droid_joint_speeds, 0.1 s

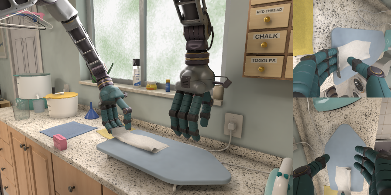R joints 17 36 7 95 -33 45 -168, 726 -370 223, 8 0 -100, -100 4 -8, 97, tips 0 -64 232, 37 61 235, 0 61 235, -37 61 235. L joints -11 58 -26 89 48 48 50, 745 51 113, 0 -53 -85, 0 -85 53, 39, tips 0 35 232, 37 -32 235, 0 -32 235, -37 -34 234. Torso joints 237. Camera 33 -709 485, 75 63 -20, 65 -76 0

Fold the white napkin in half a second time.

[0.00, 0.00, 0.00, 0.00, 0.00, 0.00, 0.00, 0.52, 0.000, 0.000, 0.000, 0.000, 0.000, 0.000, 0.000, 0.000, 0.000, 0.000, 0.000, 0.000, 0.02, 0.01, 0.00, -0.01, 0.00, 0.01, -0.01, 0.85, 0.000, -0.019, -0.001, 0.000, 0.019, 0.000, 0.000, 0.026, -0.001, 0.000, 0.000, 0.000, 0.000]
